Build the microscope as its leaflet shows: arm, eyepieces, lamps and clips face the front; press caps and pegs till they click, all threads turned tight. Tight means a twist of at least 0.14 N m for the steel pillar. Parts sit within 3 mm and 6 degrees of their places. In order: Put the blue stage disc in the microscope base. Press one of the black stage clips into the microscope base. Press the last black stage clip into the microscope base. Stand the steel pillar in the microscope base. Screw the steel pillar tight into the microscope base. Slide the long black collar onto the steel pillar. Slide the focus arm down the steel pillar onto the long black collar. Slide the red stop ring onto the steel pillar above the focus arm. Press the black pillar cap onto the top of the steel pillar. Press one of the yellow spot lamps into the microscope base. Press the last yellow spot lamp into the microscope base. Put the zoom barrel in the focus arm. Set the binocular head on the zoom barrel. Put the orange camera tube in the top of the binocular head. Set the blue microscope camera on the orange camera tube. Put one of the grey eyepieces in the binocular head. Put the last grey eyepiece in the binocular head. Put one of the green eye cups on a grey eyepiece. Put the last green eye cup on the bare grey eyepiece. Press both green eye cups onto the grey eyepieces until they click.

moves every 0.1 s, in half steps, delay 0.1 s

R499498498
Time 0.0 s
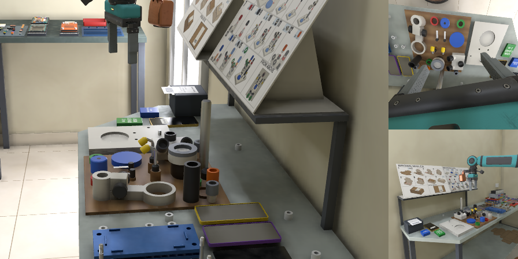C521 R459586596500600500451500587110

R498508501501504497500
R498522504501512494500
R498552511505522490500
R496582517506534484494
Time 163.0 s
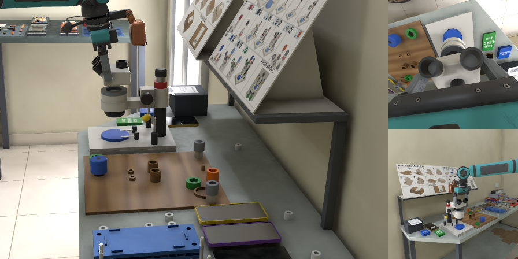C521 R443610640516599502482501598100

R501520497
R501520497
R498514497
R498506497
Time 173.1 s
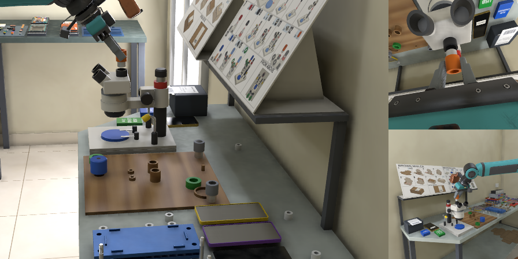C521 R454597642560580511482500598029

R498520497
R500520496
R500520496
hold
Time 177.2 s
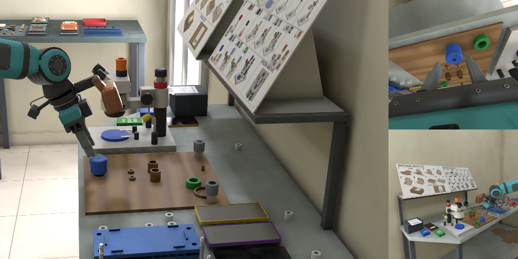C521 R441642582540591507482500598051

hold
R498498501
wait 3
R508522502
R519546504502502499500
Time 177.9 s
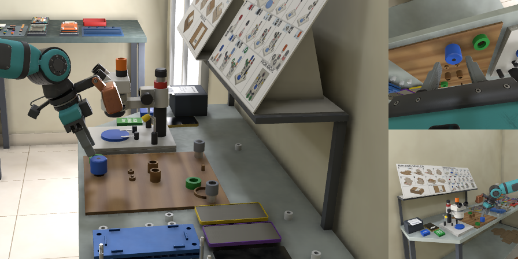C521 R441642582540591507482500598051

R527564504
R527562504
R516542502
R507520500
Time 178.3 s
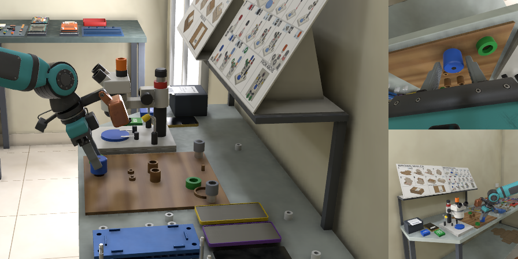C521 R445651583540591508482499598051

hold
R500500500500500500480
hold
hold
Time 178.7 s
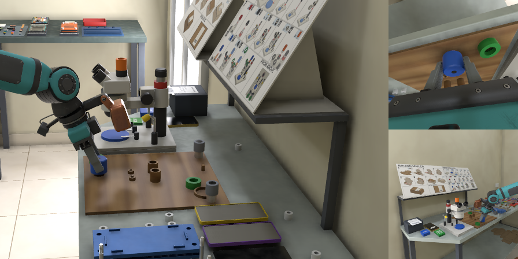C521 R446653583540591508483499598041

hold
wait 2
R499480498
R500458500
R499430506501496502500
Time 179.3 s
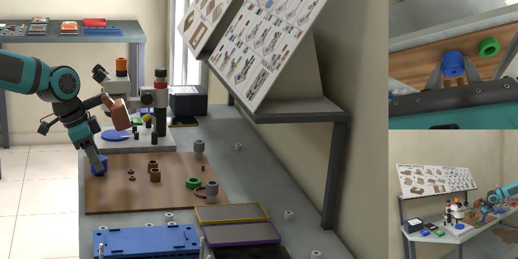C521 R446652583540591507482500598041

R501408516503490501500
R503388538505482504500
R507376562505474508500
R506372584503470512500
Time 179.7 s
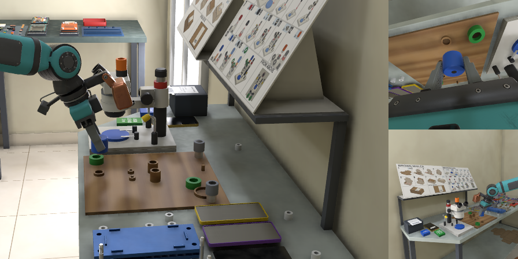C521 R446637587538592511476498597041

R503376598499468513500
R504376602494464506500
R507376603492464498500
R515380605495476492500
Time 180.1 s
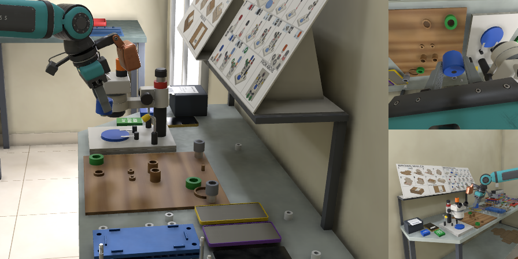C521 R447617602530594516459498591041

R519386611500492488500
R521394617504510488500
R520402623505526490500
R518414620506536491500
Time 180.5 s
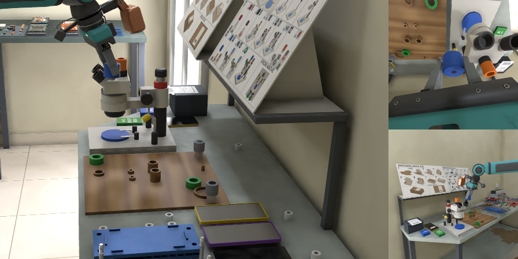C521 R450599620535592516455501589041

R515428612506542494500
R511448591504538495500
R507466569502532496500
R504488543501520497500
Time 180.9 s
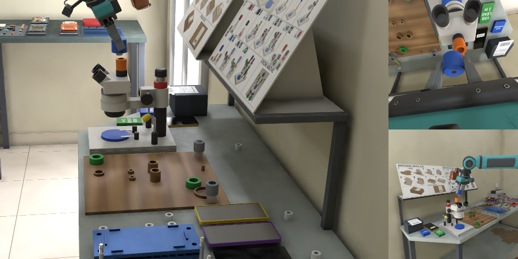C521 R453588638541591510476500597041

R501504521
R500512504500504500500
R499510498
R499506498
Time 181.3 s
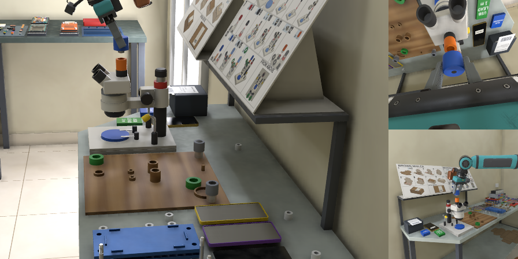C521 R453589642542590507482500598041

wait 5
R500496496
hold
hold
R498504494
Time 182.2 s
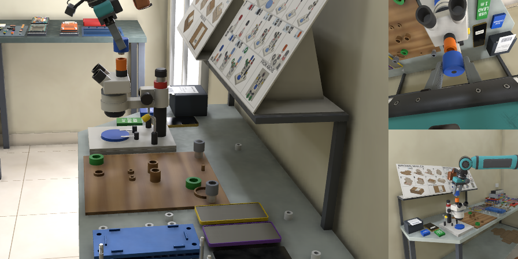C521 R453589642542590507482500598041

R497512492
R497518492502500499500
R498518494
R500518496
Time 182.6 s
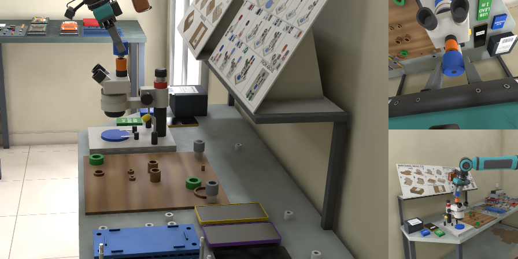C521 R453592641542590508482500598041

R501518497
R499514498
R499506498
hold
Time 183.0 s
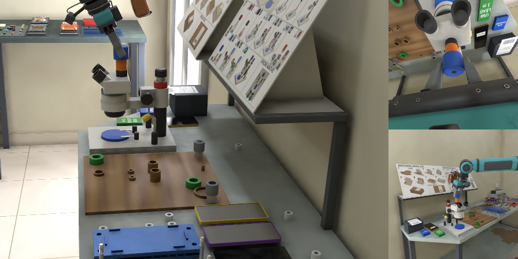C521 R453595641542590508482500598041

hold
R499498498501500502512
hold
hold
hold
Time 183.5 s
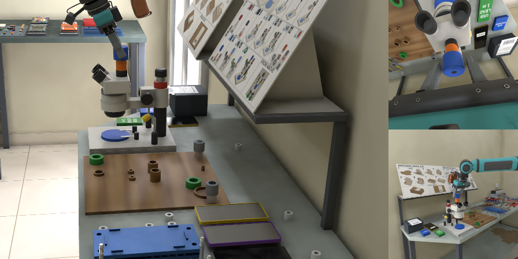C521 R453595641542590508482499598053

R498494497
R490478495
R481460493
R476448492
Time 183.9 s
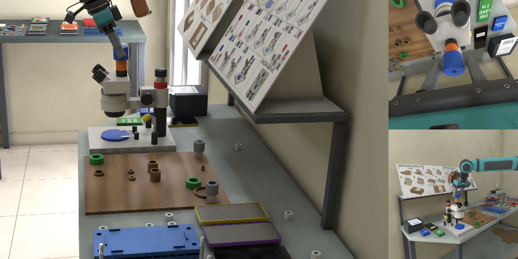C521 R453594641542591508482499598053

R477446491501500497500
R485456476505502492500
R498468456509506485500
R520482423518510472500
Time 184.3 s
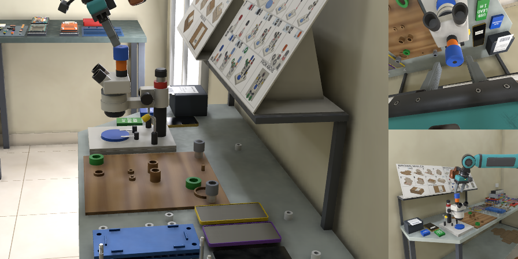C521 R450586639544589509483499598053

R540494400523510459496
R565514394526506452500
R583534399524502452496
R595566418516496461500
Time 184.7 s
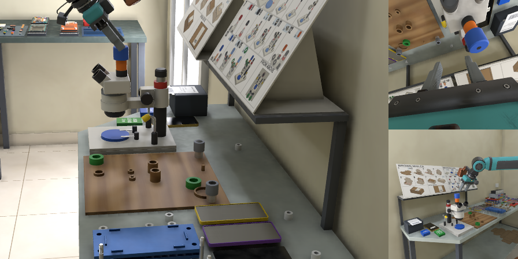C521 R457586625562576517486490599045

R599592432508494476497
R591616442497500495500
R582630447486506511500
R582634461481506522500
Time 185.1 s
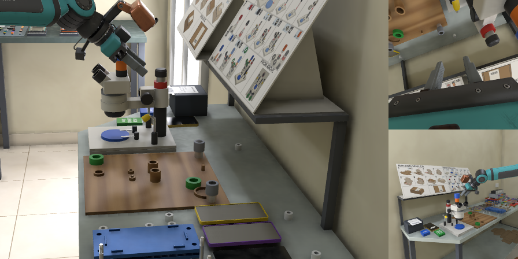C521 R472601614571568520484488598042

R589630479480502525500
R599626498482496521500
R602624511485492517500
R596614517490492511500
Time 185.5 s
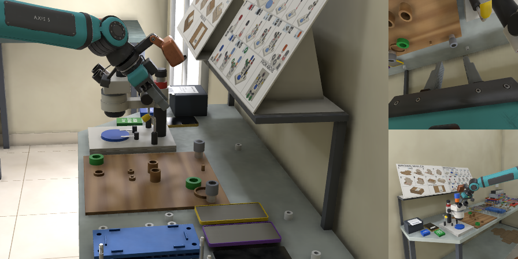C521 R487622611561578512485496599042

R585602517494494506500
R564580514
R546558508
R524534504500500500500
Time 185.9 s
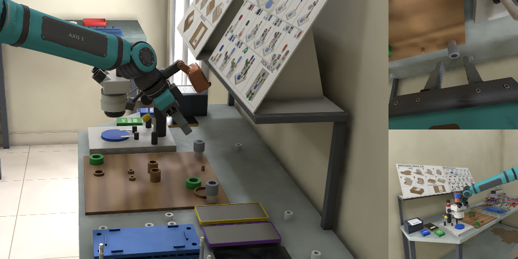C521 R501639614558581511482499598042

hold
hold
hold
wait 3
R500498500
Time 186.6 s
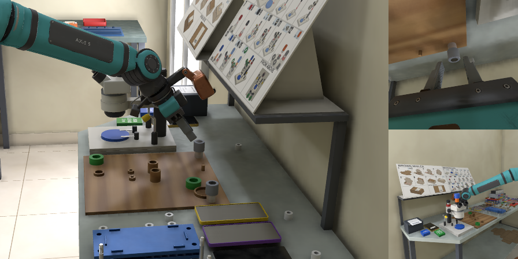C521 R503642614558581511482499598042

hold
R498498501
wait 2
R499496498
hold
R507506500
R518526503498500501500
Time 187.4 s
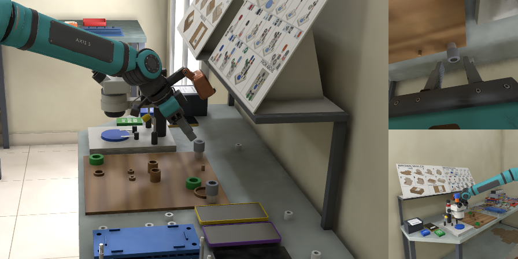C521 R503642614558581511482499598042

R529540505
R533546507
R527536504
R516522502
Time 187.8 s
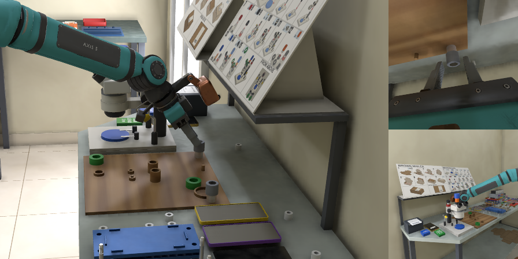C521 R507647615557581511482500598042

hold
hold
R499498498499500498478
hold
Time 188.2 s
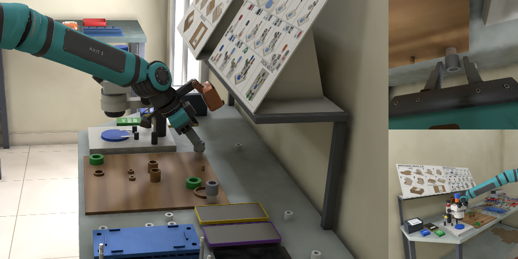C521 R509651616557581511482500598042

hold
hold
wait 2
R496486498502500499500
R491472497503500498500
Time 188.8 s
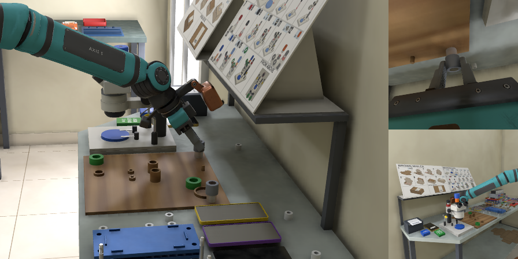C521 R509650616558581510482500598029

R472452494508504490500
R450436492514506481500
R422418490521504470500
R401402490522502460500
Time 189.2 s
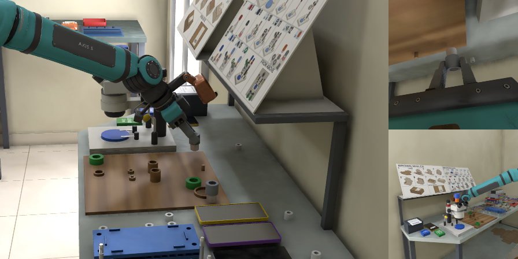C521 R504643615563577513484497599029

R388394492520496454500
R382390495518492450500
R381388500514488448500
R379388504509484447500
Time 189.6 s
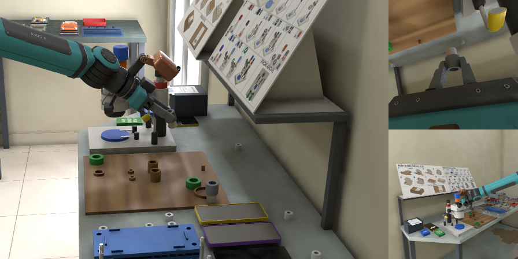C521 R487627613580556521481490598029

R379386509506482446500
R380384513505482445500
R380384520504486447500
R379388530504492450500
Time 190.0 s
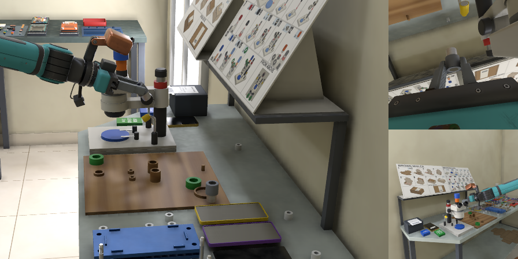C521 R467609615591529530470495595029

R379404545505500459500
R381420560504510469500
R383448577503516482500
R385472591500520493500
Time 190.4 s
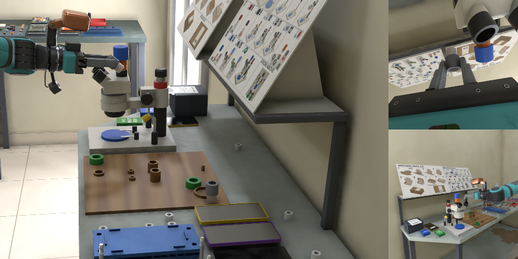C521 R448594622595508530470500595029

R391494596499520503500
R401510594497518509500
R422518581498512511500
R444522565498508511500
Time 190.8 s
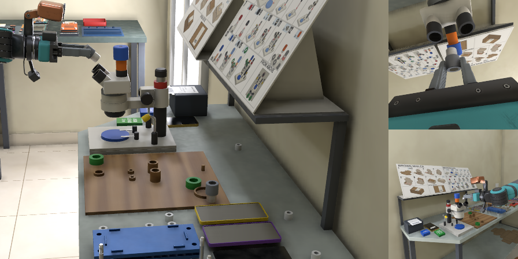C521 R431592637598509520480500598029

R470524543
R495522525
R506518510
R509510503
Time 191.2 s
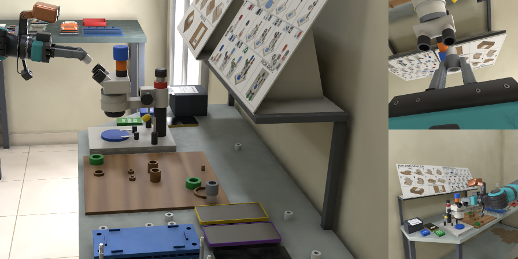C521 R426596645598513518482500598029

hold
R502500499
hold
hold
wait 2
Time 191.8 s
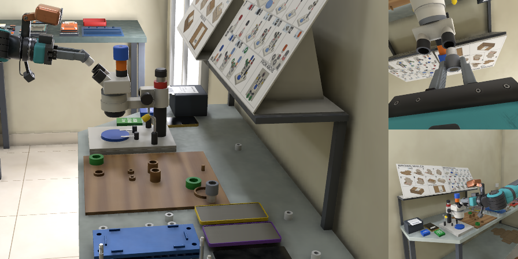C521 R427598645598513518482500598029

R500498496
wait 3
R504502495
R507508496
R512512497497500499500
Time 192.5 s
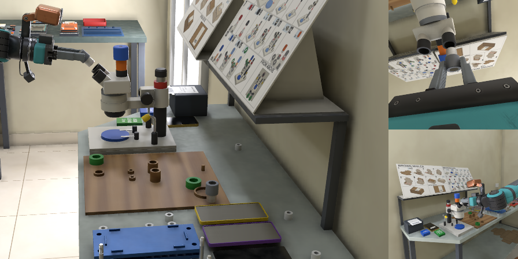C521 R427598645598513518482500598029

R513514499
R517514501
R519516500500500500500
R522516500
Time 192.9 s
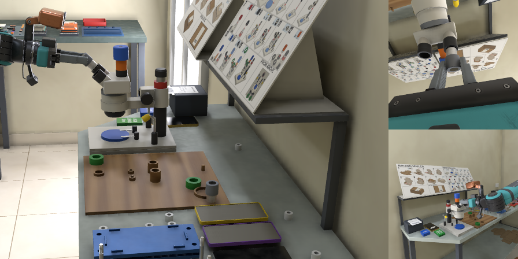C521 R429600645598513518482501598029

R519516500
R513510501
R506506498
hold
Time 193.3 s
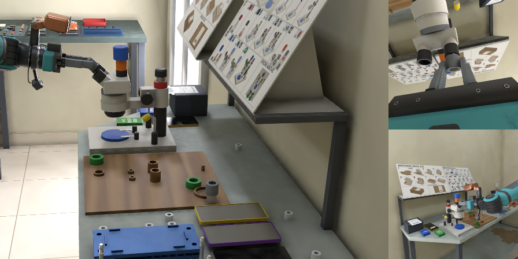C521 R433603645598513518482501598029

R501498497
hold
hold
R501498497500500500512
hold
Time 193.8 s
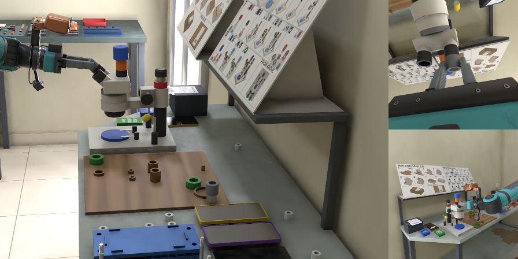C521 R433604646598513518482501598029

hold
hold
R487496494
R466492491
R452490488
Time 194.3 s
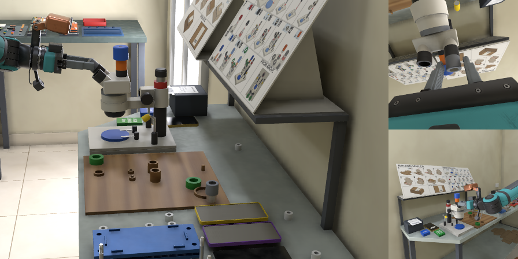C521 R433604645598513518482501598041

R451490486
R464490471500500504500
R479490445499498510500
R498494411496496519500
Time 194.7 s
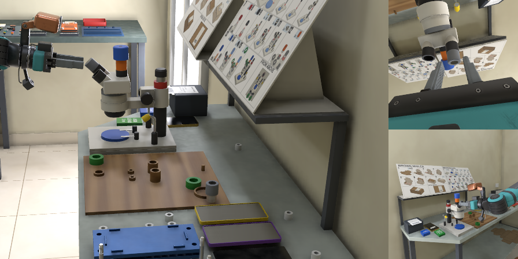C521 R426603644597514518482501598041

R519500378493494526500
R543510360492494531500
R564524356493494533500
R583536366494498535500
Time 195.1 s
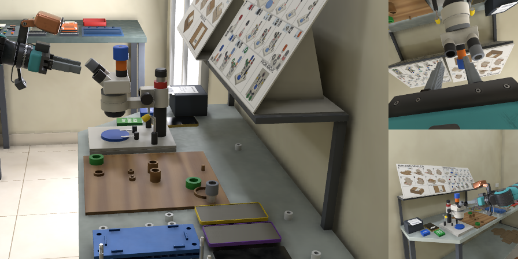C521 R428603627595526520479502598041

R597548381496504534500
R609552392497514535500
R619556400499524536500
R623552399502532539500
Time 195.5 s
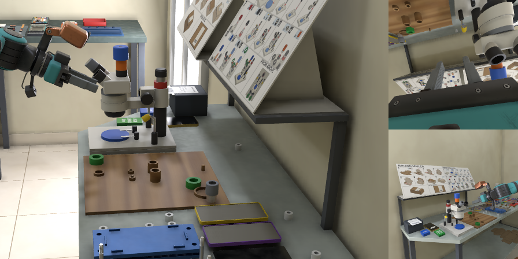C521 R443610607588544518480501598041

R623546392504538543500
R618536384504536543500
R610534379503526538500
R605532378502514532500
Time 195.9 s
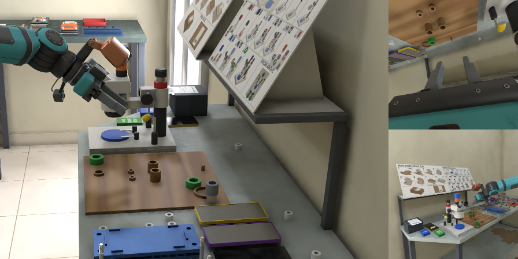C521 R463618590577564504498496600041

R604538381498502527500
R609544385497492521500
R613552391495484518500
R618558398494478513500
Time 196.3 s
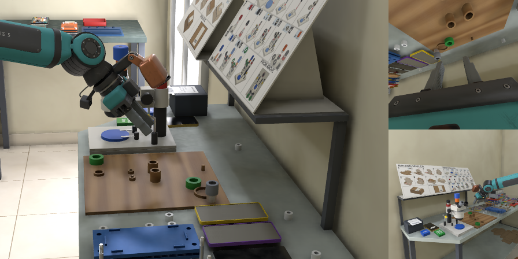C521 R480624571565576501502496600041

R617562408495476510500
R610562420494476506500
R593554438495478503500
R572546456496484500500
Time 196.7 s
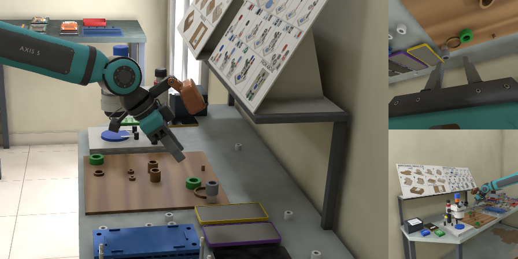C521 R498634556559580507490499599041

R550538475497490499500
R531530489
hold
hold
